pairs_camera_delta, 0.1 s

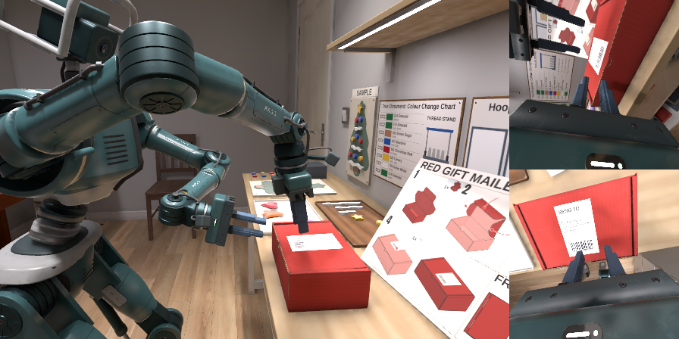R 100 116 629, 17 96 24, 11 22 -97, 38. L 12 139 692, 97 22 10, -23 96 17, 21. Base. Camera 398, -1 -98 -22

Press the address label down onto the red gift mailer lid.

R: position x=-2 y=-9 z=-52 rotation rx=-0.5 ry=-4.6 rz=+0.0 | L: position x=-8 y=-45 z=+31 rotation rx=+0.0 ry=+0.1 rz=+0.1 grip=+13 | base forward=+0 left=+0 turn_left=+0.0
